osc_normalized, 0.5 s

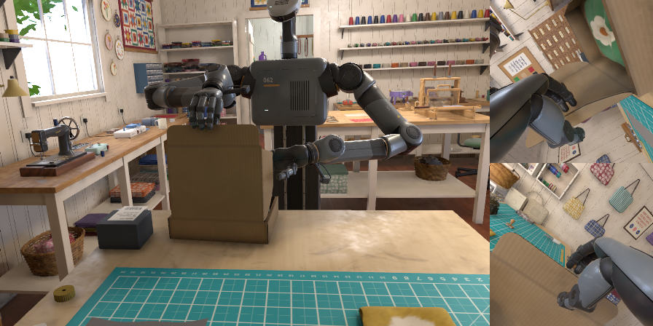R 597 -133 322, 46 3 -89, 89 6 46, 45, tips 17 16 124, 26 77 125, 6 77 125, -15 78 121. L 556 20 186, 96 -25 -14, 26 97 0, 40, tips 17 -19 124, 26 -75 125, 6 -75 124, -15 -76 121. Base. Camera 1529 218 470, -93 -26 -24, -26 97 -4

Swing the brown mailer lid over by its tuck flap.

[0.006, 0.001, -0.014, 0.000, 0.000, 0.000, 0.24, 0.000, 0.031, -0.003, -0.001, -0.029, 0.000, 0.000, -0.033, 0.000, 0.003, -0.035, 0.000, 0.012, -0.003, -0.001, 0.000, 0.000, 0.000, 0.17, 0.000, 0.000, 0.000, 0.000, 0.000, 0.000, 0.000, 0.000, 0.000, 0.000, 0.000, 0.000, 0.000, 0.000, 0.000]
